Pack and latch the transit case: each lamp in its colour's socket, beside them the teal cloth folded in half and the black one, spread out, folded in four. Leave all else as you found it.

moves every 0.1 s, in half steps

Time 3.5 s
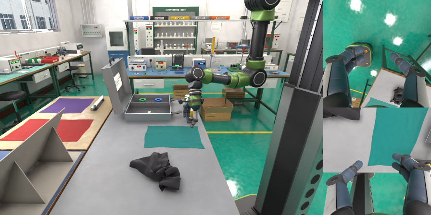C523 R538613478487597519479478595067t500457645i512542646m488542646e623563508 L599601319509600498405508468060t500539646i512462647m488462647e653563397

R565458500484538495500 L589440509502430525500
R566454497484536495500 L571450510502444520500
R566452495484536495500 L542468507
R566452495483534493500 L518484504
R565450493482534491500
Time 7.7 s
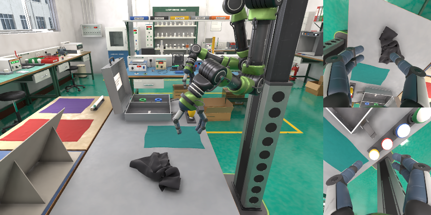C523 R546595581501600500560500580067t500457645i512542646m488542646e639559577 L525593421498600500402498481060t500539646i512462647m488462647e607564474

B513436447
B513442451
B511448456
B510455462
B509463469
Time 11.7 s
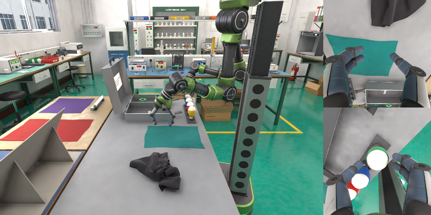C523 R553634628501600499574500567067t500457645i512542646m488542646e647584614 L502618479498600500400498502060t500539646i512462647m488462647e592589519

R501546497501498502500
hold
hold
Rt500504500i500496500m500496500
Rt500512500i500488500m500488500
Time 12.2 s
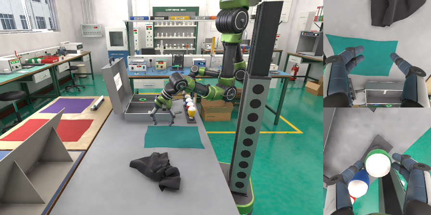C523 R553639628500600500574500568065t500459645i512540646m488540646e648584614 L502618479498600500400498502060t500539646i512462647m488462647e592589519

Rt500512500i500488500m500488500
Rt500511500i500488500m500488500
Rt500503500i500497500m500498500
Rt500508498i500493499m500496499
Rt500515496i500488497m500492498
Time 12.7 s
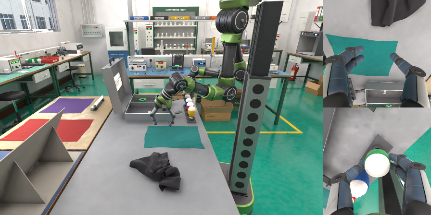C523 R553639628500600500574500568047t500468645i512533647m488531646e648584614 L502618479498600500400498502060t500539646i512462647m488462647e592589519

Rt500515496i500487497m500490498
Rt500516496i500484497m500488498
Rm500488497
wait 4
R503498501
hold
hold
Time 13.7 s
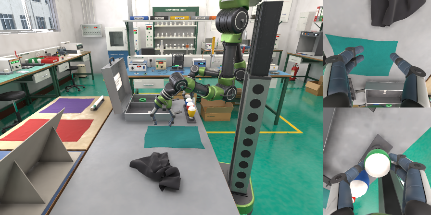C523 R553639628500600500574500568045t500469645i512533647m488530646e648584614 L502618479498600500400498502060t500539646i512462647m488462647e592589519

R503470501
R498438501
R489396505
R473370507
R450360515
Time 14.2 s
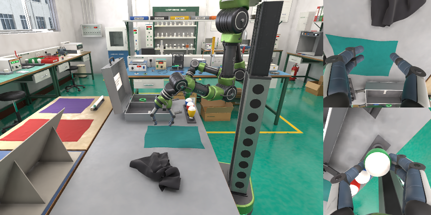C523 R551625629500600500574500568045t500469645i512533647m488529646e645585615 L502618479498600500400498502060t500539646i512462647m488462647e592589519

R424368521
R392402528499502498500
R367440534
R349472537
R341488541500502500500
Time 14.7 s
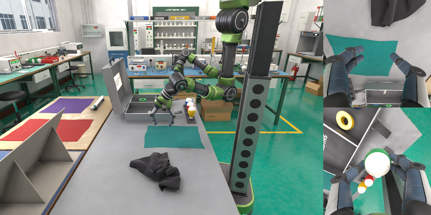C523 R530607634501600499574500567045t500469645i512533647m488529646e617589624 L502618479498600500400498502060t500539646i512462647m488462647e592589519

R340494541
R340496541501502502500
R340496541501502502500
R340496541
R338498542
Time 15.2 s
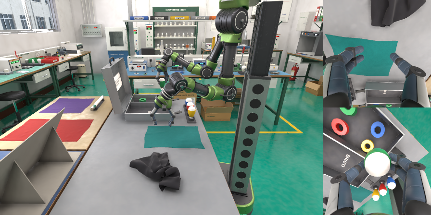C523 R497607642501600499575499566045t500469645i512533647m488529646e587583633 L502618479498600500400498502060t500539646i512462647m488462647e592589519

R340500541500502504500
R341510541
R349524538502504504500
R379552531
R413574521
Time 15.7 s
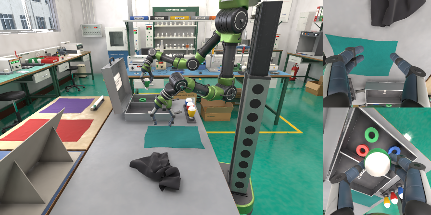C523 R465610650501600499576500565045t500469645i512533647m488529646e561567640 L502618479498600500400498502060t500539646i512462647m488462647e592589519

R453566513
hold
hold
hold
hold
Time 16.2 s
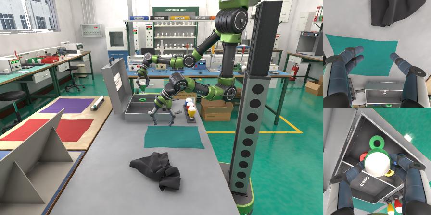C523 R459618652500600500576500565045t500469645i512533647m488529646e556563641 L502618479498600500400498502060t500539646i512462647m488462647e592589519

hold
R492532508
R487560514498500501500
R485574517
R490568513i500484496m500490498
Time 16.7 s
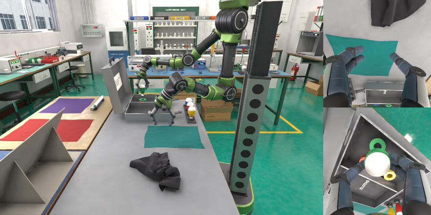C523 R457626653500600499576500565045t500469645i512533647m488529646e553560642 L502618479498600500400498502060t500539646i512462647m488462647e592589519

R497558508
R499550503
R503544501502500504500
R502540499502502506500
R504528498
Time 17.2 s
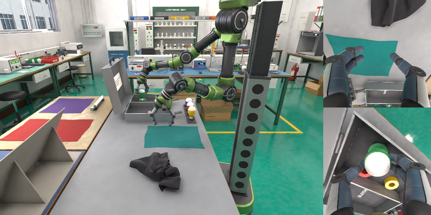C523 R456637654499600499576501564045t500469645i512533647m488529646e550556643 L502618479498600500400498502060t500539646i512462647m488462647e592589519

hold
R502504499
hold
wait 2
Rt500508498i500492498m500495499
Rt500499500i500499500m500499500
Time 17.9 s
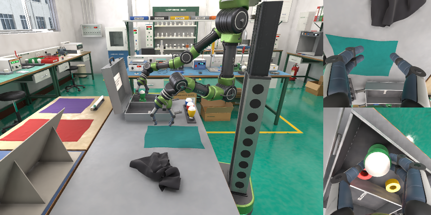C523 R456638654498600500577501564045t500469645i512533647m488530646e550556643 L502618479498600500400498502060t500539646i512462647m488462647e592589519

Rt500498500i500501500m500501500
Rt500497500i500502500m500502500
Rt500497500i500504500m500504500
Rt500494500i500506500m500508500
Ri500504500
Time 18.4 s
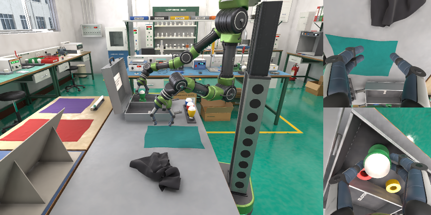C523 R456639654498600500577502564054t500464645i512537647m488534646e550557643 L502618479498600500400498502060t500539646i512462647m488462647e592589519

Rt500496501i500502500
hold
hold
R502470499t500497500i500502500m500503501
R502418499
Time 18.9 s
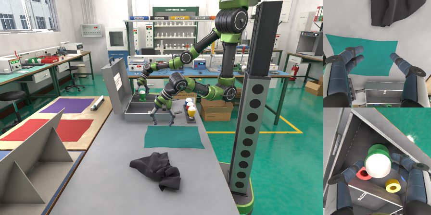C523 R456638654498600500577502564062t500460646i512539647m488539646e551557643 L502618479498600500400498502060t500539646i512462647m488462647e592589519

R522384491t500497500i500503500
R556382474500498500500
R598412454m500501500
R629450439
R648478429499498498500
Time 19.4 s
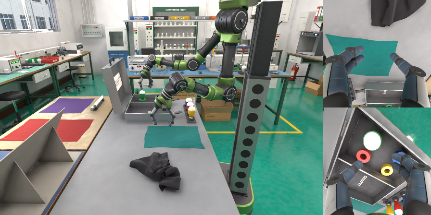C523 R467619649497600500576502565067t500457646i512542647m488541647e566571638 L502618479498600500400498502060t500539646i512462647m488462647e592589519

R655496426
R659502424498498496500
R658504423
R661504424498498496500
R658504423
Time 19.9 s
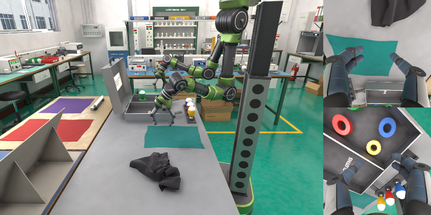C523 R498619634498600500576502565067t500457646i512542647m488542647e595586629 L502618479498600500400498502060t500539646i512462647m488462647e592589519

R661504424498498496500
R658504423
R659504424498498496500
R658504423499496498500
R658504423
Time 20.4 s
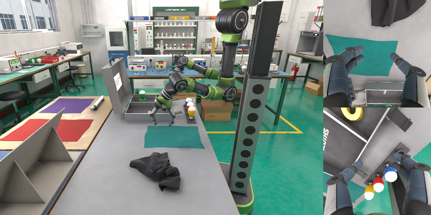C523 R530620618499600500575501566067t500457646i512542647m488542647e626588623 L502618479498600500400498502060t500539646i512462647m488462647e592589519

R657504425
R636502436499498498500
R590502460
R544500481
hold
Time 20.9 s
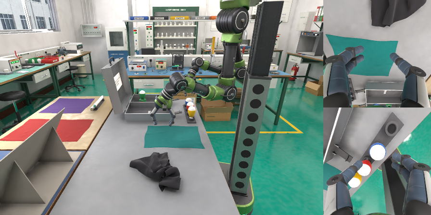C523 R553620607499600500574501568067t500457646i512542647m488542647e650583627 L503618479498600500400498502060t500539646i512462647m488462647e592589519

hold
hold
R497530499499500498500
R496558500
R496576502
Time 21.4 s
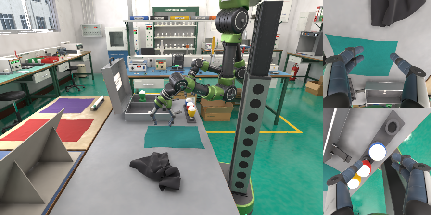C523 R553624607500600499574500568067t500457646i512542647m488542647e651583627 L502618479498600500400498502060t500539646i512462647m488462647e592589519

R498576501
R500570500
R500562500
R502542499
R503522501
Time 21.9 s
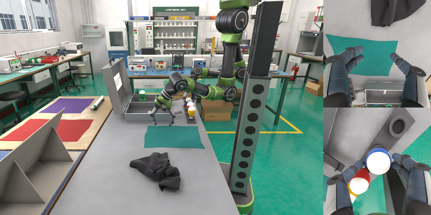C523 R552638607501600499574500567067t500457646i512542647m488542647e651583627 L502618479498600500400498502060t500539646i512462647m488462647e592589519

hold
Rt500504500i500496500m500496500
Rt500512500i500488500m500488500
Ri500488500
Rt500511500i500489500m500489500
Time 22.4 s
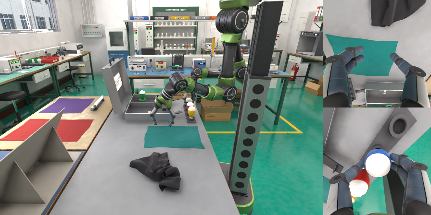C523 R553639607500600499574500568051t500466646i512534647m488533647e651583627 L502618479498600500400498502060t500539646i512462647m488462647e592589519

Rt500504499i500497499m500497499
Rt500509497i500492498m500495498
Rt500515495i500487497m500491497
Rt500516496m500490498
Rt500516496i500485497m500488498
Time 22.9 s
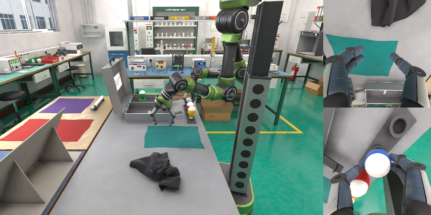C523 R553639607500600499574500568046t500469645i512533646m488530646e651583627 L502618479498600500400498502060t500539646i512462647m488462647e592589519

Ri500484497
hold
hold
R500468500
R499434503
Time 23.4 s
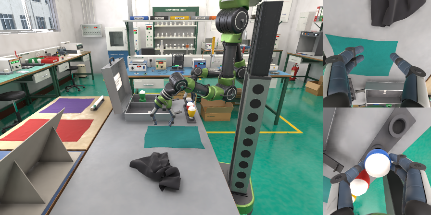C523 R553637607500600499574500567045t500469645i512533646m488530646e651583627 L502618479498600500400498502060t500539646i512462647m488462647e592589519

R489390509
R476362521
R452356540
R429370558499502498500
R403410578
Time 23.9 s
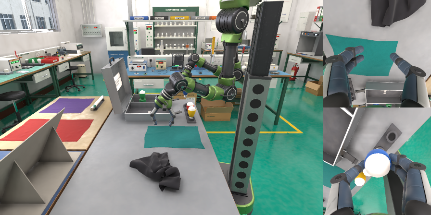C523 R544611613500600499574501567045t500469645i512533647m488530646e641586624 L502618479498600500400498502060t500539646i512462647m488462647e592589519

R381448593
R368478605502502499500
R364492609
R362496610501504502500
R364500609
